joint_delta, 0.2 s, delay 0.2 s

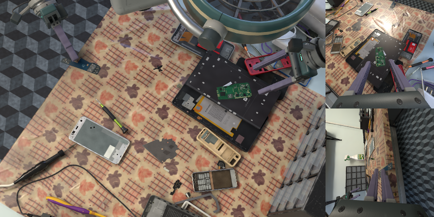R joints -3 60 -41 116 -57 16 3, 288 -75 25, 43 83 -34, -17 -30 -94, 8. L joints 82 139 -102 113 -52 68 -93, 117 382 93, 37 -48 -80, -79 -61 0, 55. Torso joints 457. Camera 600 310 1056, -28 -10 -95, -50 87 6

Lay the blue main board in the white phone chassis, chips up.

R338341754307685781204509
